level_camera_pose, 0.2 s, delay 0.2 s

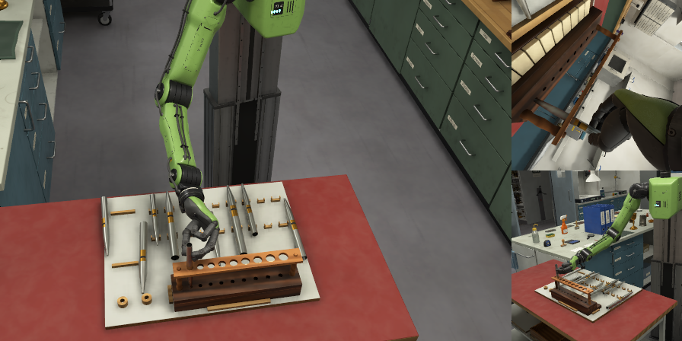R -85 1074 849, -34 11 -93, 94 -2 -35, 9, tips 15 34 124, 24 57 125, 7 58 125, -10 35 64. Base. Camera 2167, 4 68 73, 100 -6 0
R479769462466511407594498465009t500500500i500500500m500500500r500500500 B500500500

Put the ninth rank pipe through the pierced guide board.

R479769462466511407594498465016t500497500i500503500m500503500r500501499
